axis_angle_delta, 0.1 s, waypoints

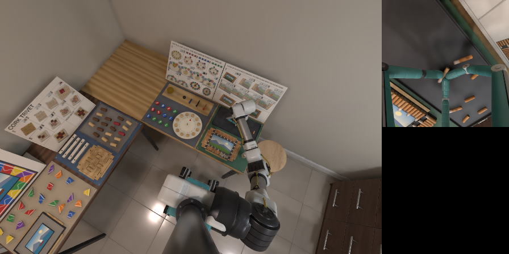R 595 -99 -12, 0 -1 -100, 20 -98 1, 3, tips 0 -11 167, 6 4 168, -5 4 168. Camera 29 17 1178, 33 15 -93, 39 -92 0

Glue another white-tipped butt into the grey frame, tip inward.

position: 0.1 0.0 1.2; rotation: 1.00 0.03 -0.02 0.4; gripper: 0.0; thumb: 0.0 0.4 -0.2; index: -0.4 -0.3 -0.3; middle: 0.5 -0.3 -0.3
